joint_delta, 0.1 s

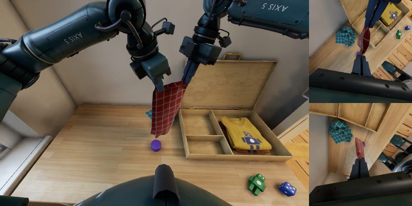R joints 115 28 -98 84 -57 89 111, 473 -81 1114, -9 21 -97, -82 -57 -4, 3. L joints 98 26 -70 110 -88 92 28, 416 11 1115, 24 -28 -93, -83 -56 -5, 3. Torso joints 385. Base. Head 4 42. Camera 113 6 1320, 74 5 -67, 7 -100 0

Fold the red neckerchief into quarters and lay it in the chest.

R508552491526493499529502 L494457496445497487434502 B500500500 E500500
